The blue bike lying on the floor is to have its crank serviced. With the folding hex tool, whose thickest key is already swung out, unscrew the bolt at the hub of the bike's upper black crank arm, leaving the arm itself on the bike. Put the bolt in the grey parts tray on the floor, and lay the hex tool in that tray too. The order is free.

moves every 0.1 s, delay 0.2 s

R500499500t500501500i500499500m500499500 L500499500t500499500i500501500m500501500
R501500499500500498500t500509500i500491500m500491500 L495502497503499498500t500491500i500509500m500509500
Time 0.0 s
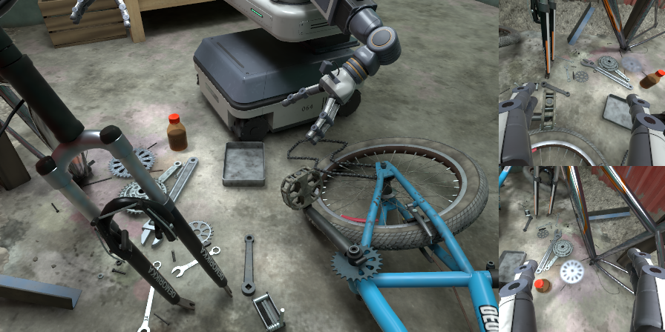C541 R394592520495563422401488496126t500425646i512574647m488574647e419553580 L532620433426562476466495594126t500575645i512426647m488426647e569575470

R502502497501499495500t500512500i500488500m500488500 L487506493507498494500t500488500i500512500m500512500
R503504494502499492500t500511500i500489500m500489500 L480510488511495489500t500489500i500511500m500511500
R503505493503498490500t500508499i500490499m500490499 L476513484514493486500t500491500i500511500m500511500
R504506492504498489500t500507500i500489500m500489500 L475516481514490484500t500493500i500511500m500511500
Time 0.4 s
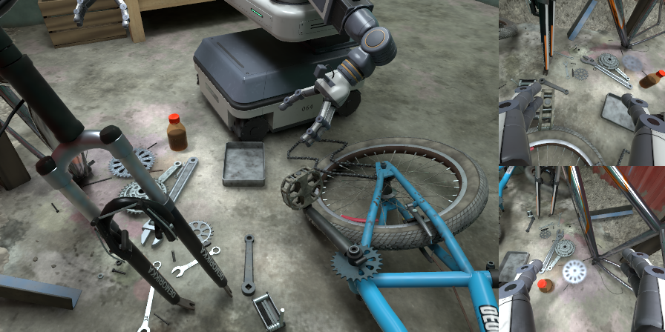C541 R395593519499564423400492495112t500435646i512564647m488564647e418554579 L529622431429568479464491593113t500566646i512436647m488436647e566575468

R505506492505498488500t500506500i500489500m500489500 L476517479512487483500t500494500i500511500m500511500
R505505492505499487500t500506500i500488500m500488500 L478516477510485483500t500494500i500511500m500511500
R505505493505499487500t500507500i500489500m500489500 L481516476507483483500t500494500i500511500m500511500
R505505494506499487500t500508500i500489500m500489500 L483515474504481484500t500493500i500504500m500504500
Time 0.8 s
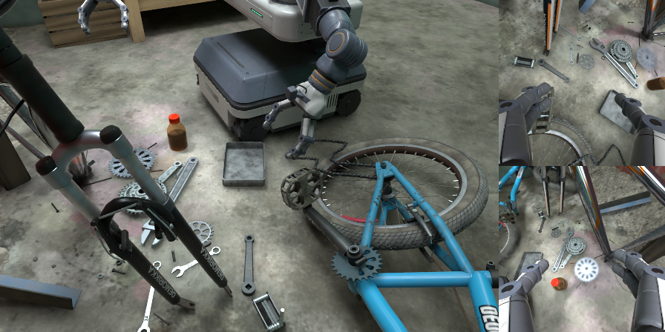C541 R397596516511567427401509493091t500443646i512551647m488551647e413554574 L520630423450585485447484583092t500557646i512448647m488448647e550572458

R505505494506498487500t500508500i500488500m500488500 L486515473502479485500t500492500i500505500m500505500
R504504494507498487500t500508500i500488500m500488500 L487515472499479486500t500491500i500504500m500504500
R504503494507499488500t500509500i500488500m500488500 L489515471496478487500t500502500i500501500m500501500
R505502495507499488500t500509500i500489500m500489500 L491514470494478488500t500493499i500509499m500509499
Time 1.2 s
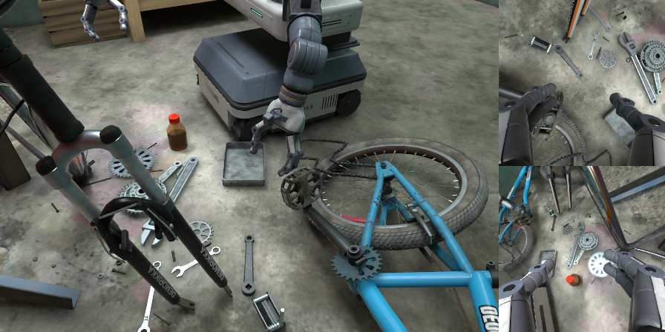C541 R399598513525570433404527493069t500452646i512538647m488538647e406555568 L514637412474595480424493565076t500549646i512456647m488456647e533573450

R505502496507499488500t500510500i500495500m500495500 L492515469492478490500t500499500i500501500m500501500
R504502497508499488500t500512500i500495500m500495500 L493515469489478492500t500496500i500501500m500501500
R504502497509499489500t500512500 L494516468487478494500t500495500i500502500m500502500
R503501497509498489500t500504499i500495499m500495499 L495517468486479496500t500498500i500499500m500499500
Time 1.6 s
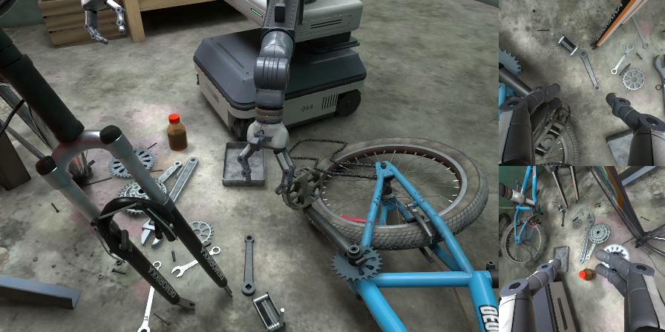C541 R402600512538571441410544495048t500462646i512528647m488528647e400555562 L510643399498595468408511539067t500544646i512461647m488461647e519578443

R503501497509498489500t500514496i500487497m500487497 L496519468484480497500
R503500498509499489500t500505499i500497499m500497499 L497521469483480499500
R503499498509499490500t500513497i500493498m500493498 L497524469482481502500
R502499499508499491500t500497502i500507502m500507502 L497527471482484504500
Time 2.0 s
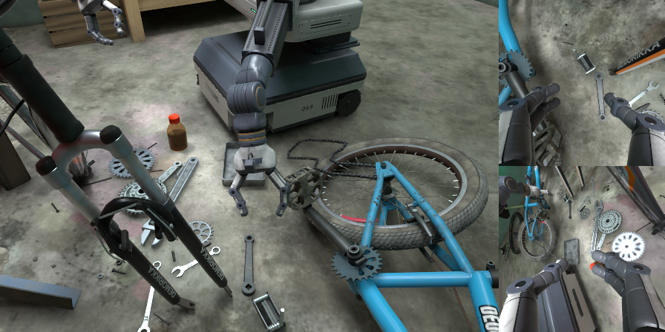C541 R403600511550571451418558500028t500475644i512519645m488519645e394556555 L509651385515586451402521507065t500542646i512460647m488460647e508588439

R501499499507499492500i500506501m500506501 L499529475483487506500
R501499499506500494500 L499527480485489507500
R501498499505500496500 L500523486489492506500
R501498500504500497500 L500515492493495504500
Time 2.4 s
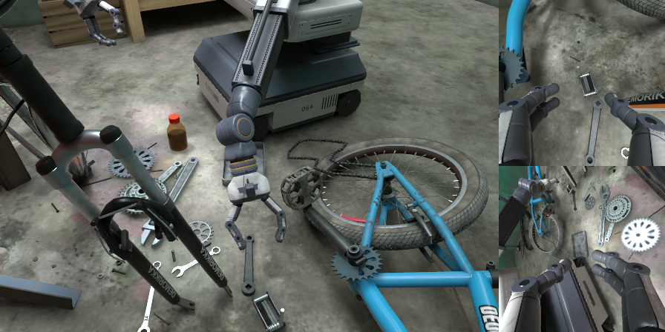C541 R404600510560570460426567506030t500476645i512523646m488523646e389557550 L508662374522574437403513482066t500542646i512460647m488460647e502604434

L501506497
hold
hold
hold
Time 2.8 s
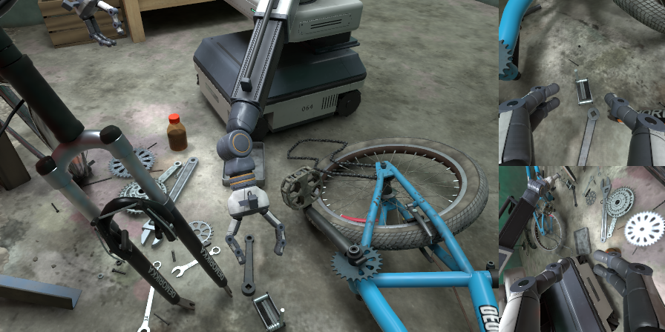C541 R405600510562569463428569510034t500474646i512525646m488525646e387557547 L508667370523570432403507475066t500542646i512460647m488460647e501613433

hold
L501499500
L501498500
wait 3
L500499500
R500504500e500505500 L500504500e501506500
R500512500e500513500 L500512500e500514501
R500520500e500521500 L500521500e500522500
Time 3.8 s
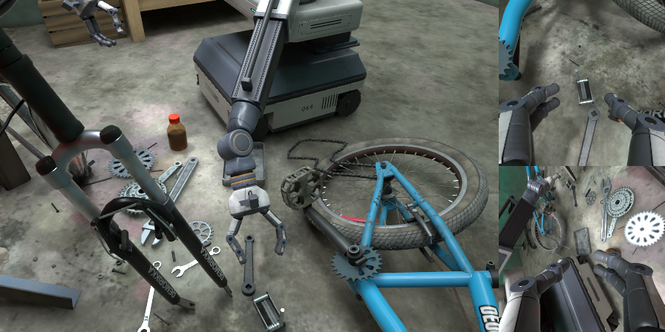C541 R405600510562569463428569510034t500474646i512525646m488525646e387557547 L508667370523570432403507475066t500542646i512460647m488460647e502613433

R501524501e500525500 L500524500e500525500
R501526501e500527500 L500526500e500527500
R500523500e500524500 L500522500e500524500
R500522500e499523500 L500522500e500524500
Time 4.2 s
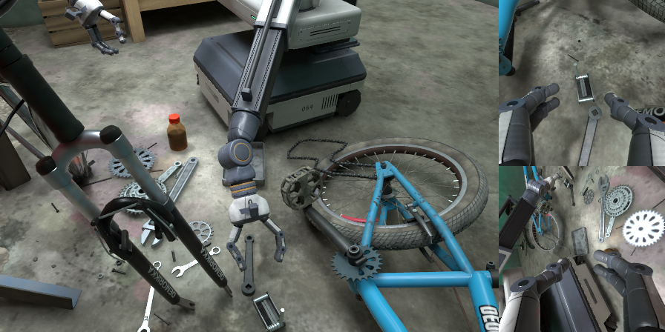C541 R405608510562569463428569510034t500474646i512525646m488525646e387564547 L508675370523570432403507475066t500542646i512460647m488460647e502621433

R500520500e499522500 L500520500e500522501
R500515500e500517500 L500515500e501518501
R500507500 L500507500
hold
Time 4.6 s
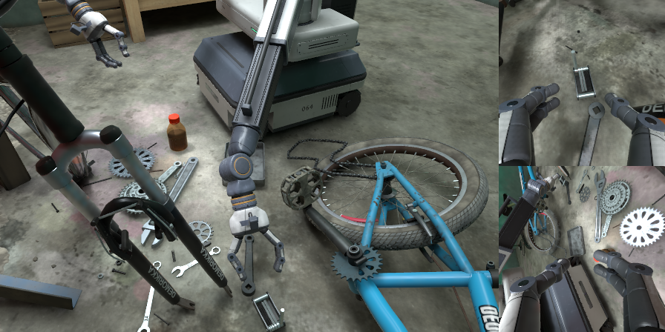C541 R405618510562569463428569510034t500474646i512525646m488525646e387574547 L508685370523570432403507475066t500542646i512460647m488460647e502631433

hold
hold
hold
L501504496t500497500i500502500m500502500
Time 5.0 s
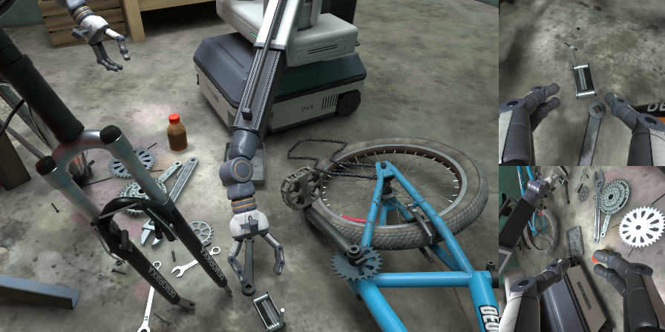C541 R405620510562569463428569510034t500474646i512525646m488525646e387576547 L508687370523570432403507475066t500542646i512460647m488460647e502633433

L501510491t500494500i500504500m500504500
L502515486499501501500t500497500i500502500m500502500
L502517484t500492498i500506499m500506499
L503517484t500501500i500500499m500500499
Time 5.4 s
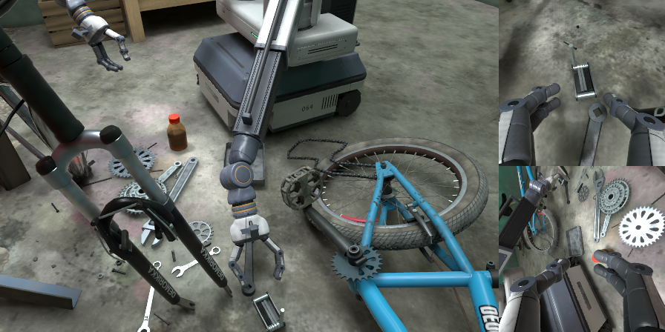C541 R405620510562569463428569510034t500474646i512525646m488525646e387576547 L508690368523570432403507475060t500539646i512462647m488462647e502635431

L503515487500501500500t500502500i500499500m500499500
L502509493
L501503498
hold
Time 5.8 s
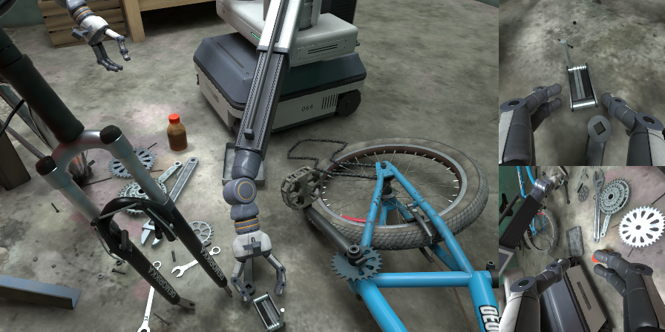C541 R405620510562569463428569510034t500474646i512525646m488525646e387576547 L509697362521569431403506476058t500538646i512463646m488463646e503642426

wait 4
L499499499
hold
L499498500
hold
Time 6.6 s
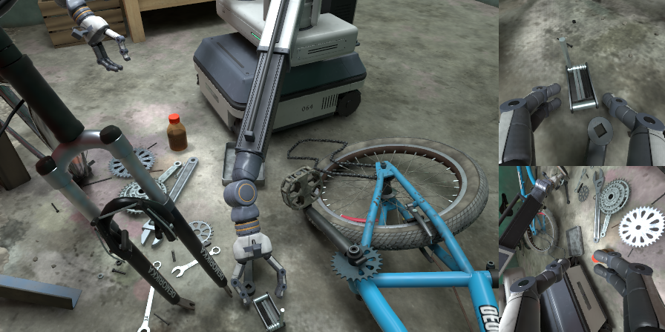C541 R405620510562569463428569510034t500474646i512525646m488525646e387576547 L509698362521569431403506476060t500539646i512462646m488462646e503643425

hold
hold
L500501500
L500502500
L500502500
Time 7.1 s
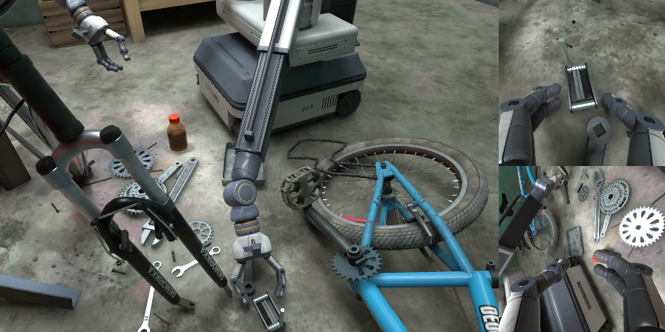C541 R405620510562569463428569510034t500474646i512525646m488525646e387576547 L509697362521569431403506476060t500539646i512462646m488462646e503642425

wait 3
Lt500498500i500502500m500502500
Lt500492499i500506500m500506500
L500498500t500496500i500503500m500503500
Lt500490498i500508499m500508499
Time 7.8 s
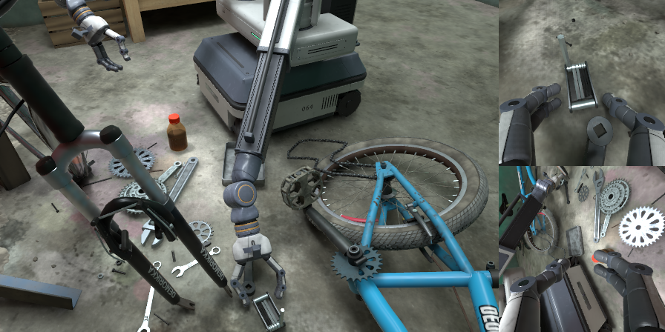C541 R405620510562569463428569510034t500474646i512525646m488525646e387576547 L509699362521569431403506476060t500539646i512462647m488462647e503643425

Lt500495500i500506500m500506500
Lt500489500i500512500m500512500
Lt500496500i500503500m500503500
Lt500485495i500511497m500511497
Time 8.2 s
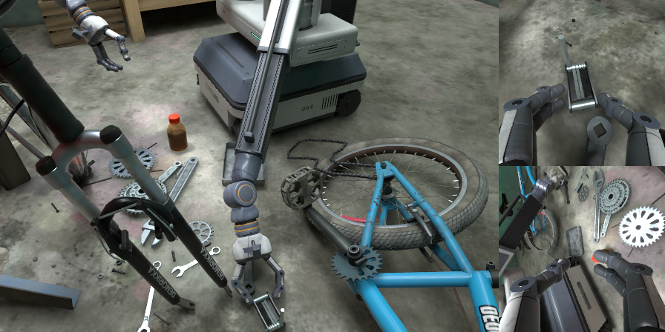C541 R405620510562569463428569510034t500474646i512525646m488525646e387576547 L509698362521569431403506476044t500530644i512469646m488469646e503643425

Lt500474489i500518494m500520493
Lt500470486i500521492m500525491
Lt500475488i500518493m500526491
Lt500475488i500510497
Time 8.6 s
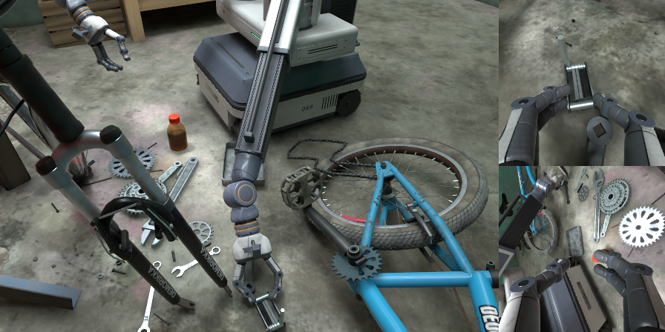C541 R405620510562569463428569510034t500474646i512525646m488525646e387576547 L509698362521569431403506476026t500520642i512481644m488474646e503643425

L501497501t500477490i500504500m500527492
L500491501t500480492i500498503m500525493
L499484502t500484494i500495503m500523494
L498478503t500491497i500491504m500518496
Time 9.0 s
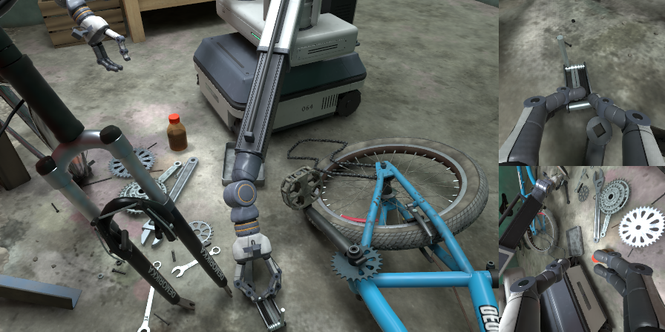C541 R405620510562569463428569510034t500474646i512525646m488525646e387576547 L509698362521569431403506476016t500517642i512497638m488471646e503643425

L498475503t500497499i500488504m500513497
L498474503t500501500i500487504m500509498
L499480502i500490503m500507499
L500490502t500499500i500497501m500507499
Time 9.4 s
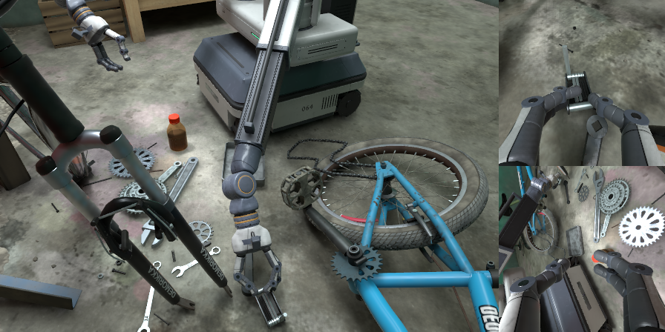C541 R405620510562569463428569510034t500474646i512525646m488525646e387576547 L509691363521570431403506476020t500518644i512489643m488472647e503636426

Lt500505502i500496501m500500501
Li500498501m500499501
hold
Li500499501
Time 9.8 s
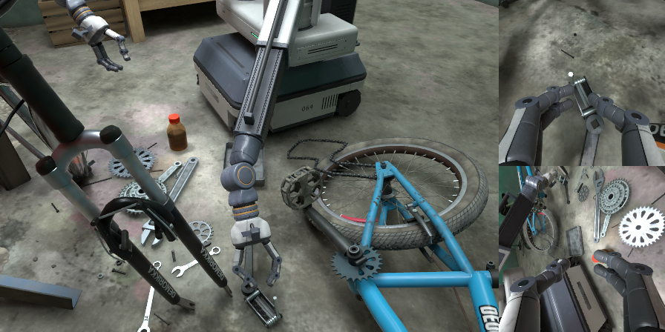C541 R405620510562569463428569510034t500474646i512525646m488525646e387576547 L508686364521569431403506476020t500518644i512481645m488481645e503632427

Lt500503500i500497500m500497500
L503501501501500500500t500511500i500489500m500489500
L507503502502499501500t500514500i500485500m500485500
L511506503504499501500t500512500i500488500m500488500
L512509504505499501500
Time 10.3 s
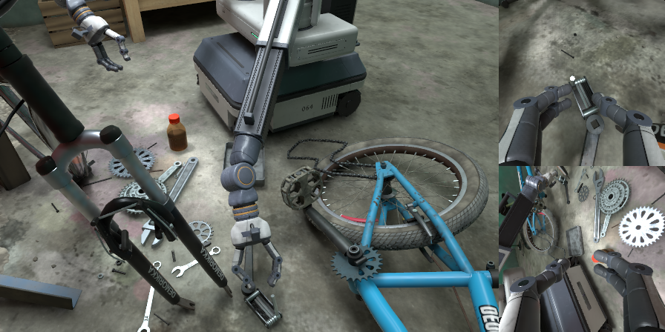C541 R405620510562569463428569510034t500474646i512525646m488525646e387576547 L509686364521570431403506476032t500525645i512476646m488476646e503632427

L511511503505499501500
L509511503506498501500
L507511502506498501500
L505510501505499501500
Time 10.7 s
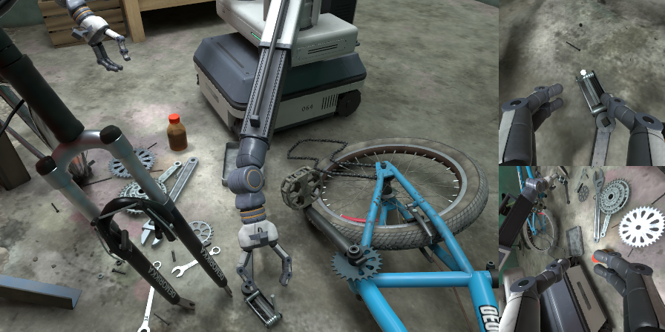C541 R405620510562569463428569510034t500474646i512525646m488525646e387576547 L513690365521574436403506475055t500537645i512465646m488465646e507633426

L503509501504499501500
L501507501503499500500
L501505500502499500500
L500502500501500500500
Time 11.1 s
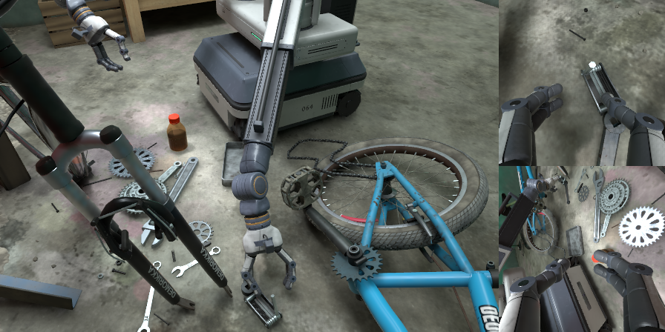C541 R405620510562569463428569510034t500474646i512525646m488525646e387576547 L515695366521579442404507474055t500537645i512464646m488465646e508635423

hold
L500498500
hold
hold
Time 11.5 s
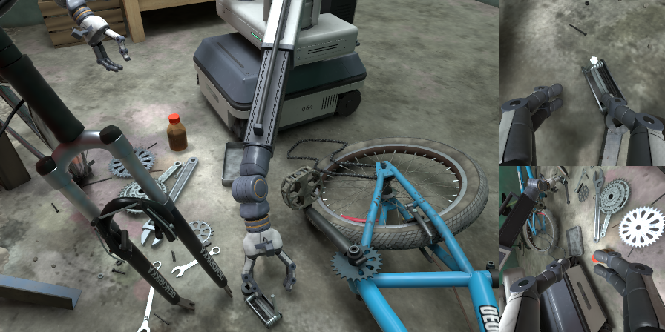C541 R405620510562569463428569510034t500474646i512525646m488525646e387576547 L515697366522580444404507474055t500537645i512464646m488465646e508636422

L500499500
L500500500
L500502500
L500502500
L500502500
L500502500
L500499500
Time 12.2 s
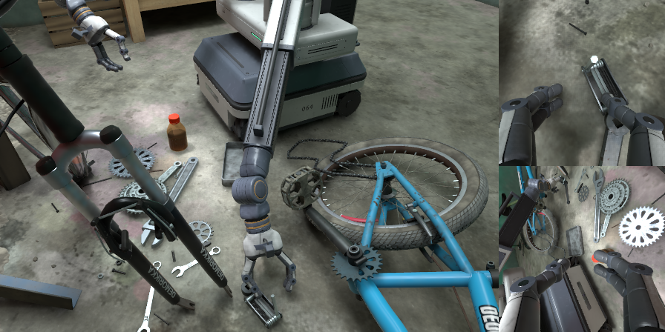C541 R405620510562569463428569510034t500474646i512525646m488525646e387576547 L515697366522580444404507474055t500537645i512464646m488465646e508637422

hold
hold
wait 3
L502498501
L504498502
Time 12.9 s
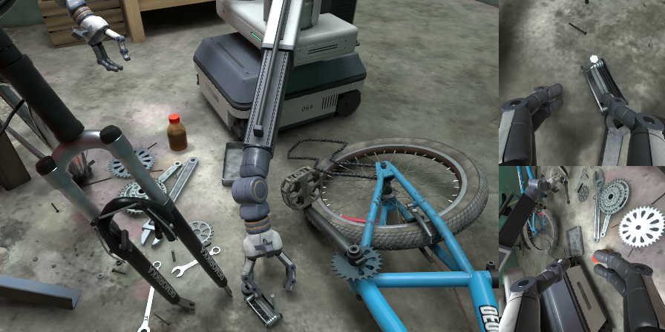C541 R405620510562569463428569510034t500474646i512525646m488525646e387576547 L515698366521580444404507474056t500537645i512464646m488465646e508637422

L506499502
L506500502
L506500503
L506499503
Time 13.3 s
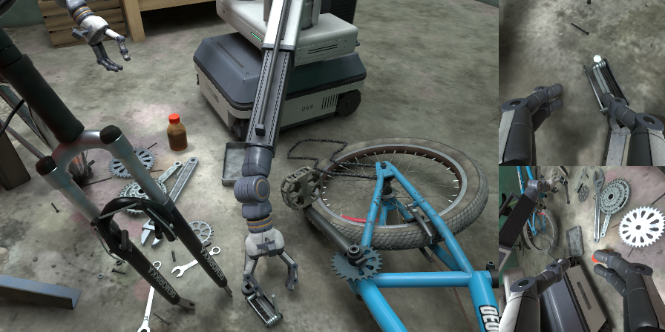C541 R405620510562569463428569510034t500474646i512525646m488525646e387576547 L517697366521580444404507474056t500538645i512464646m488465646e509637423

L506499502t500498500
L505499502
L502495501499501500500
L499491500
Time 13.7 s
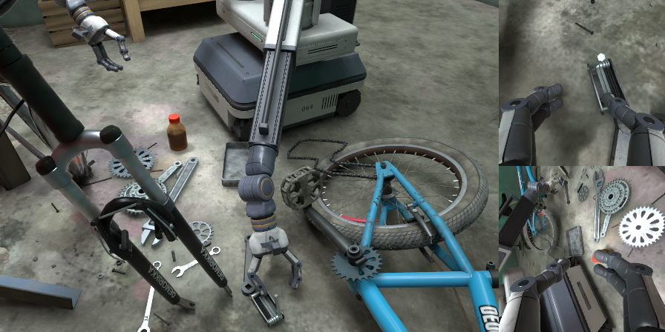C541 R405620510562569463428569510034t500474646i512525646m488525646e387576547 L519697367521580444404507474056t500538645i512464646m488465646e512637424

L494488497498502500500
L490489495498503500500t500501500
L487492493498503500500
L485495493498503500500
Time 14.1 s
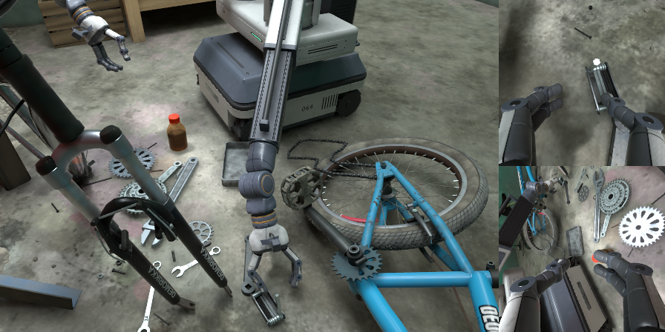C541 R405620510562569463428569510034t500474646i512525646m488525646e387576547 L518694367520579442403507476055t500536645i512464646m488465646e512635424

L485497493498502500500
L487499494
L489500494499501500500
L491500496
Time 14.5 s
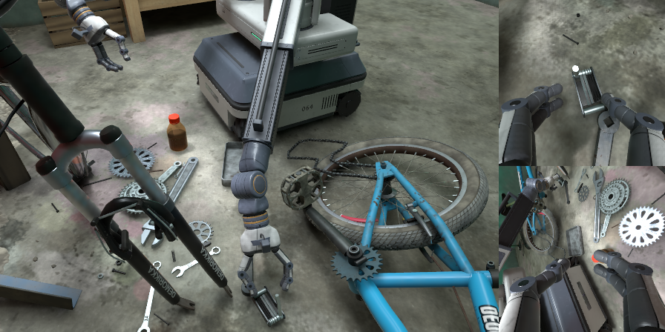C541 R405620510562569463428569510034t500474646i512525646m488525646e387576547 L512693364518577439402506479056t500537645i512464646m488465646e508634423

L495499498
L498499499
hold
hold
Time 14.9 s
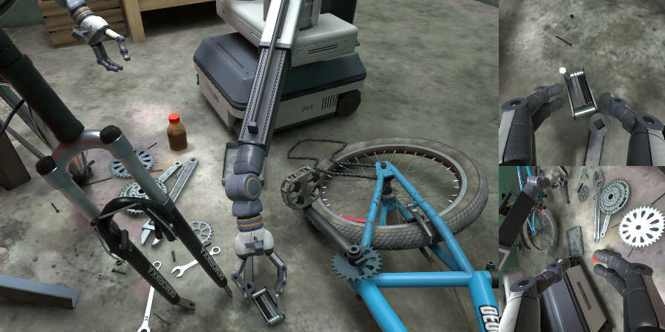C541 R405620510562569463428569510034t500474646i512525646m488525646e387576547 L509693363518577439402506479056t500537645i512464646m488465646e505635422

L501503500t500499500
L501507500500500499500i500501500m500501500
L501509500
L500509500500500499500
L501508500500500499500
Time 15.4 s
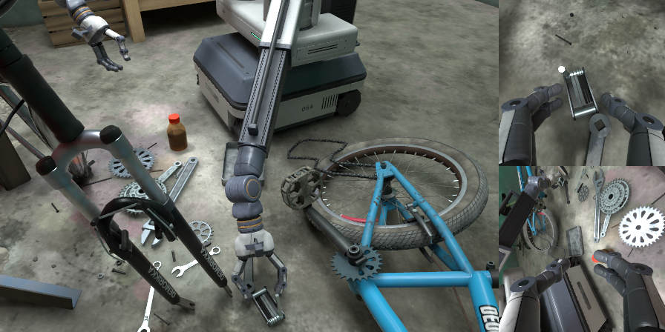C541 R405620510562569463428569510034t500474646i512525646m488525646e387576547 L509695363518577439402507480055t500537645i512464646m488465646e505636422

L500506500
L500502500500500499500
L500500500
hold
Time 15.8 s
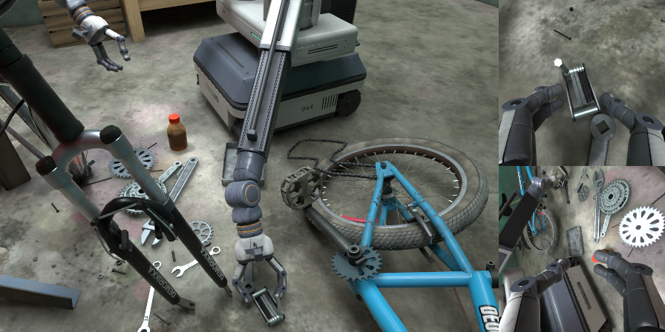C541 R405620510562569463428569510034t500474646i512525646m488525646e387576547 L510699363519577439402508480054t500536645i512465646m488465646e505640421

hold
L500499500
L500500500
L500501500
L500502500
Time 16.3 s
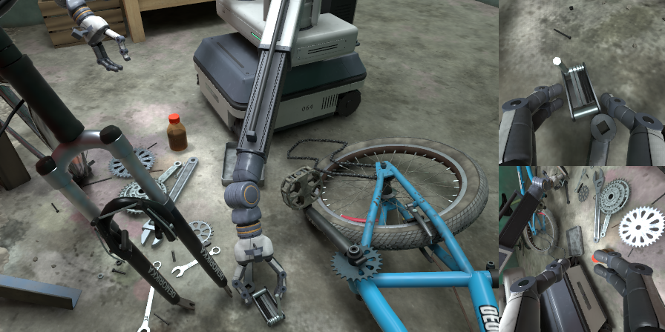C541 R405620510562569463428569510034t500474646i512525646m488525646e387576547 L510699363520577439402509480054t500536645i512465646m488465646e504640421

L500502500
L500502500
L500502500
L500502500
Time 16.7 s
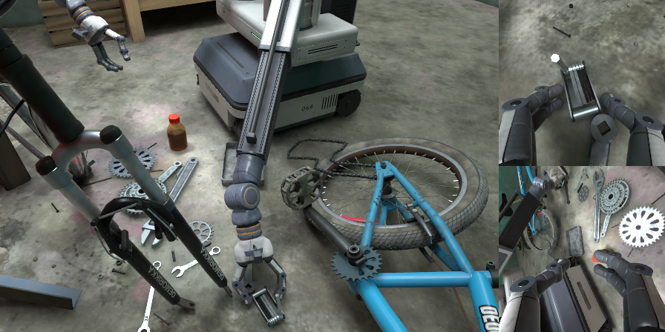C541 R405620510562569463428569510034t500474646i512525646m488525646e387576547 L510700363520577439403509479054t500536645i512465646m488465646e504641421

L500499500
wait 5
Lt500497500i500503500m500503500
Lt500489500i500511500m500511500
Lt500488500i500512500m500512500
L500499500t500489500i500507500m500512500
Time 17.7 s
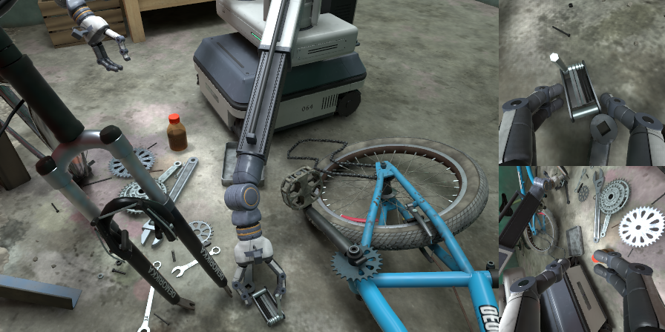C541 R405620510562569463428569510034t500474646i512525646m488525646e387576547 L510701362520577439402508480052t500535645i512466646m488466646e504642421

Lt500496499i500503499m500502499
Lt500496498i500504499
Lt500490497i500510498m500506498
Lt500489497
Lt500488497i500511498m500508499
Lt500488497i500512498
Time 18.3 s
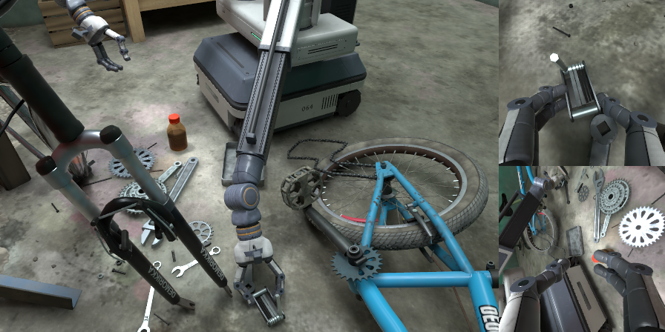C541 R405620510562569463428569510034t500474646i512525646m488525646e387576547 L510701362520576439403509479040t500529645i512471647m488473646e504642421

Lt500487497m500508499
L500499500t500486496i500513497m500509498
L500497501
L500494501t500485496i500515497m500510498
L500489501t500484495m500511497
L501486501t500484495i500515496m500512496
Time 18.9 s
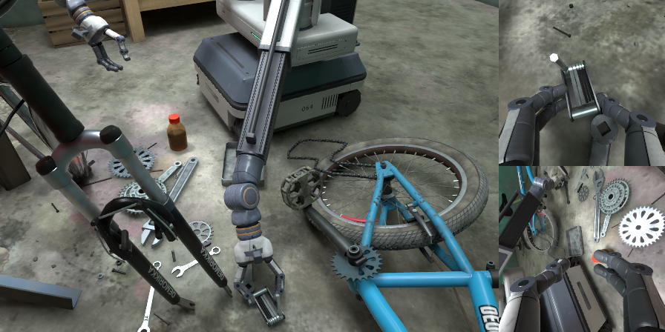C541 R405620510562569463428569510034t500474646i512525646m488525646e387576547 L510700363520576439403509479039t500528645i512471647m488473647e504641421

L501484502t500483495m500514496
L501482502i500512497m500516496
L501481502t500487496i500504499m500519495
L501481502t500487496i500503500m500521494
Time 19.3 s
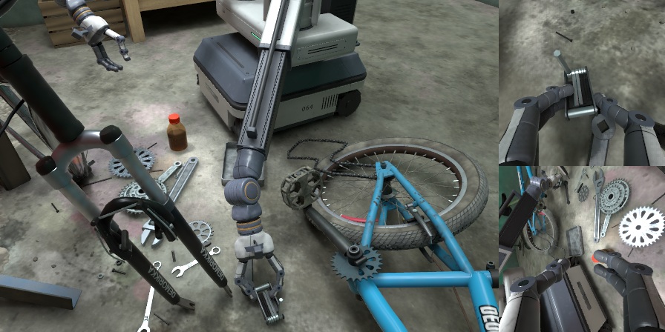C541 R405620510562569463428569510034t500474646i512525646m488525646e387576547 L510696363520577439403509479030t500524644i512483644m488470647e505637422

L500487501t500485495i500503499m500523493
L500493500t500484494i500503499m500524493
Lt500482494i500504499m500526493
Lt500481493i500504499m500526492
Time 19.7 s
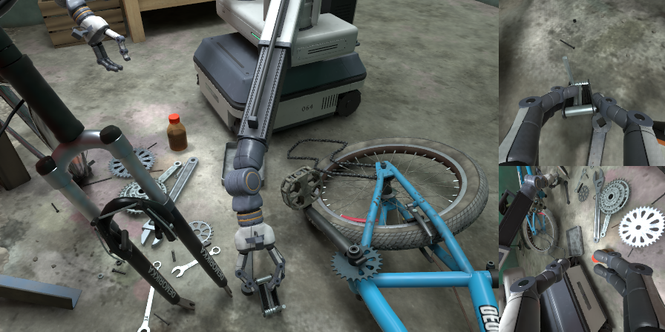C541 R405620510562569463428569510034t500474646i512525646m488525646e387576547 L510690364519577439402508480027t500523644i512488643m488470647e505632423

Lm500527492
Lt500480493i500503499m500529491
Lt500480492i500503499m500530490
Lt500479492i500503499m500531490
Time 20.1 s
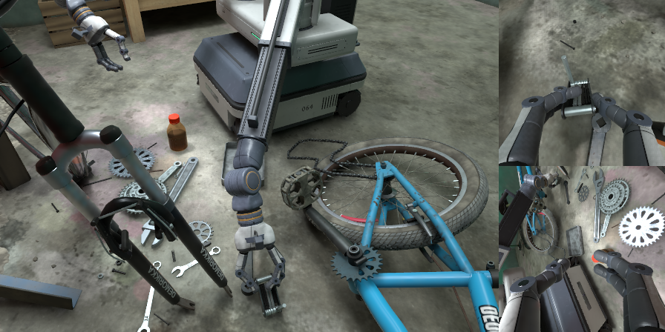C541 R405620510562569463428569510034t500474646i512525646m488525646e387576547 L510689364520577439402509480024t500522644i512492642m488469647e505631423

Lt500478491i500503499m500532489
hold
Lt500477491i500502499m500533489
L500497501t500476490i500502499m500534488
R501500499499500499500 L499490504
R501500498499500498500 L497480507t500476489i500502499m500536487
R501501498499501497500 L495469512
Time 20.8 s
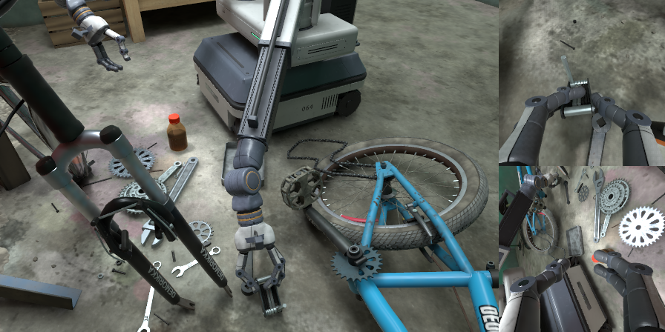C541 R405620510562569463428569510034t500474646i512525646m488525646e387576547 L510689364520577439402509480021t500521644i512497640m488469647e505631423

R501501498498501497500 L492461517t500474488i500502499m500537486
R501502497498501497500 L488458524501501501500
R502501496498501497500 L485457527503504501500t500475489
R502502496498501496500 L484459530507508503500
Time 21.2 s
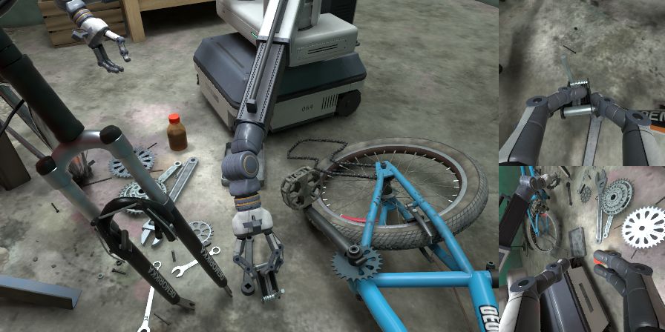C541 R405621509564566461431572509034t500474646i512525646m488525646e387578547 L508679369520577439402508480020t500521644i512498639m488469647e504622428

R502502497498501496500 L483461532510512505500t500476490i500499501m500536487
R502502496498501496500 L481464534511515505500t500477490
R502502496497502496500 L479465536511515505500
R502503495497502495500 L477467538512515506500i500499500m500535487
